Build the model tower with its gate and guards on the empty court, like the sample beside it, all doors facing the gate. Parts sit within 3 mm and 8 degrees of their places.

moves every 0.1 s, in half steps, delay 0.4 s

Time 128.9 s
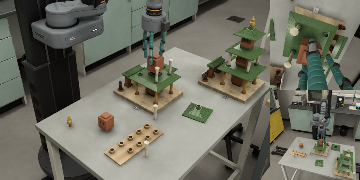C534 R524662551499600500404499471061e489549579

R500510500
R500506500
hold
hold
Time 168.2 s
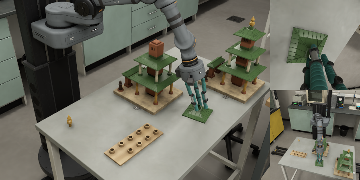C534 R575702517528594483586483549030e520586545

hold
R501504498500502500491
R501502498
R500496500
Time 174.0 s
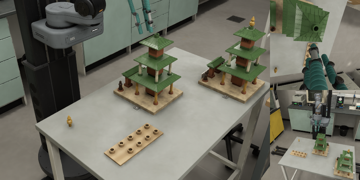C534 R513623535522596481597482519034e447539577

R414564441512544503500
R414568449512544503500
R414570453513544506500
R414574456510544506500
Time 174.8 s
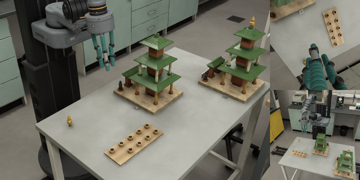C534 R476649508510599492589487457034e448538558

R421586476506534506500
R423588480503528507500e479554397
R427586485501522506500e475564416
R446572492501516506500e478560444
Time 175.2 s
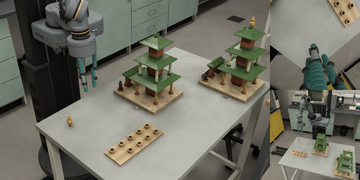C534 R457667500504600497571495430034e448541536

R464554497501510503500e484546469
R482530498499504502500
hold
hold
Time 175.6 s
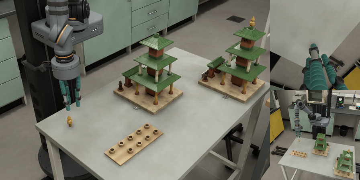C534 R441686496501600500556500417034e443553513

hold
hold
hold
R499500497
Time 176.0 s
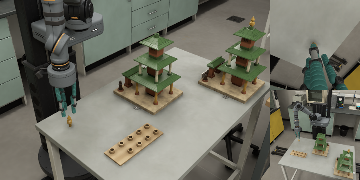C534 R438691496500600500553500415033e440559508

hold
hold
hold
R502520501
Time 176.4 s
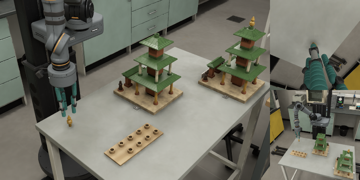C534 R438691496500600500553500415034e440559508

R502542501
R502552501
R500548500502500501500
R500538500
R499528502500500500483
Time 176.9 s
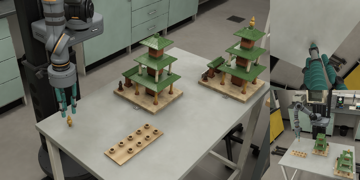C534 R438693496500600500553500415034e440561507

R500514500
hold
hold
hold
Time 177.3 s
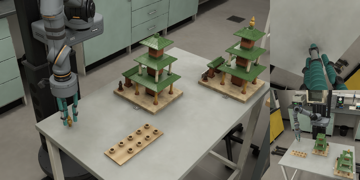C534 R438703496500600501553501415034e439570500

hold
hold
R500492500
R502482501
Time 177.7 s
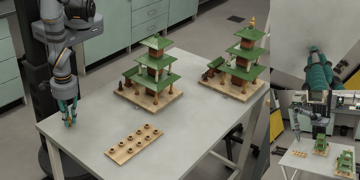C534 R438705496500600501553501415021e439572500

R510464506
R522444514e531448552
R542420524e548432582
R557404533e561424606
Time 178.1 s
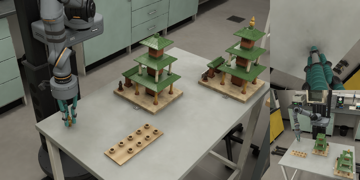C534 R438704496500600501553501415021e439571500

R567398540e565426619
R571402542e562438626
R572404543
R577406543
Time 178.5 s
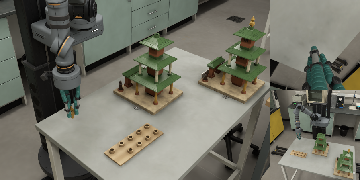C534 R443692499500600500554500416021e445560511

R578410544
R580412545
R583414548
R587416550
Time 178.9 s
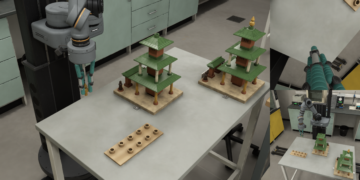C534 R458670508500600500553500415021e458546539

R590420549
R591422550
R593428551
R596432553
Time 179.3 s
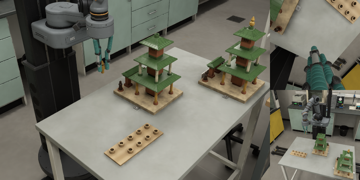C534 R475650518499600500553500415021e463540563

R600438555
R603446558
R605462559e546508513
R601478556
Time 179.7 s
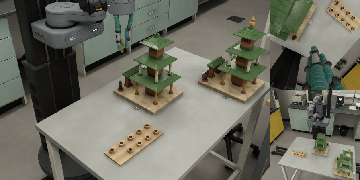C534 R494633529499600500553500415021e465539575

R577502543
R548522525
R521520508
hold
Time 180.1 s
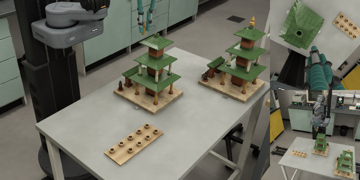C534 R516622541499600500553501415021e472540579

hold
R500500500
hold
hold
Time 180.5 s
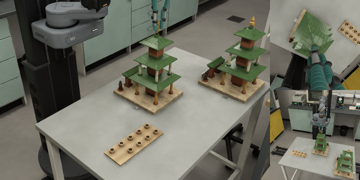C534 R527624548499600500554501416021e479541580

R500502500
R500504500
R500508500
R500510500
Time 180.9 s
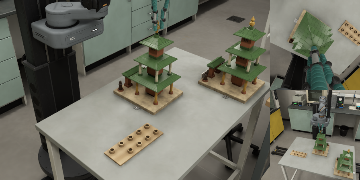C534 R527624548500600501553501415021e479541580

R500512500
R500510500498500499500
R500510500
R500510500
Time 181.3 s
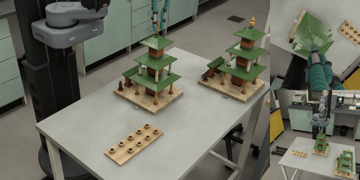C534 R527625548500600501553501415021e479541580

R500512500
R500510500
hold
hold
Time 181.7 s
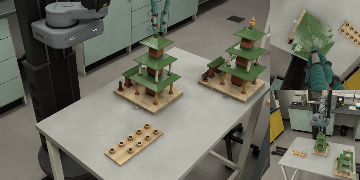C534 R527627548500600500553500415021e479542580

R500500500
hold
hold
hold
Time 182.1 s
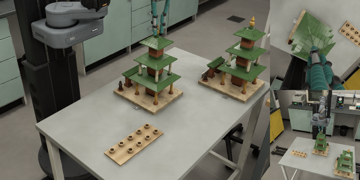C534 R527629548500600500553500415021e479542580

R500500500500500500513
hold
hold
hold
hold
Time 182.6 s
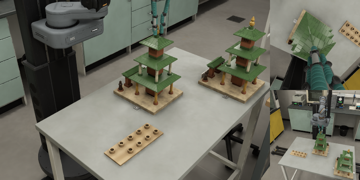C534 R527629548500600500553500415021e479542580

hold
R500494500
R500476500
R500456500
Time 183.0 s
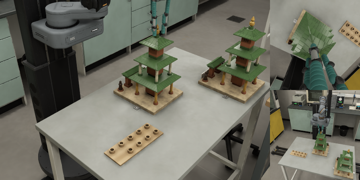C534 R527629548500600500553500415034e479542580

R500444500
R500436500500500500540
R500426500502500501540
R500422500502500501540
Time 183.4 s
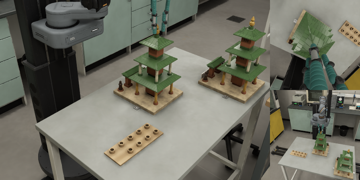C534 R527625548500600500553500415034e479541580

R500432500500500500540
R500452500500500500540
R500476500502500501540
R501494498502500501540
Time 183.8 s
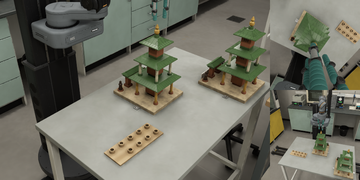C534 R527610548500600500553500415042e477541579

R501502498500500500540
R500500500500500500540
R499500502500500500538
hold
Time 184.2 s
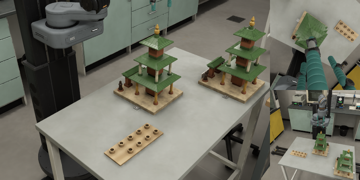C534 R527601548500600500553500415077e477541577

hold
hold
hold
hold
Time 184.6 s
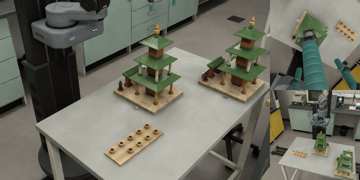C534 R527601548500600500553500415113e477541577

hold
hold
hold
hold
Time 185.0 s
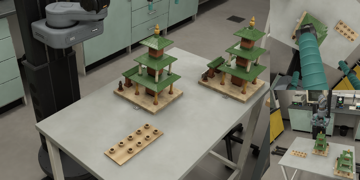C534 R527601548500600500553500415128e477541577

hold
hold
hold
hold
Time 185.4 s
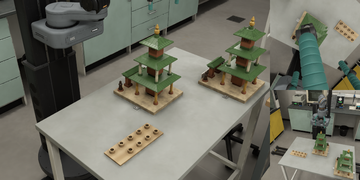C534 R527601548500600500553500415128e477541577

hold
hold
hold
hold
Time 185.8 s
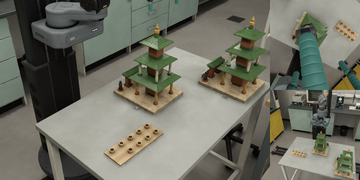C534 R527601548500600500553500415128e477541577

done
